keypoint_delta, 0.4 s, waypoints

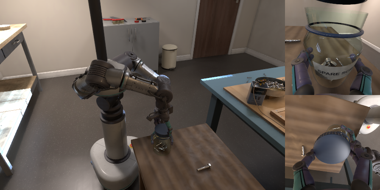R 73 503 550, 4 100 2, -55 0 84, 60, tips 0 -37 96, 8 34 96, -8 34 97. L 73 595 568, -2 18 -98, -100 0 2, 71, tips 0 40 96, 8 -42 97, -8 -42 97. Camera 1293, -1 53 85, 100 2 0

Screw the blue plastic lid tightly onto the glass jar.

R499505513495500517504499487t500541487i500466492m500466492 L500500500515500500485500500t500459492i500537496m500537496
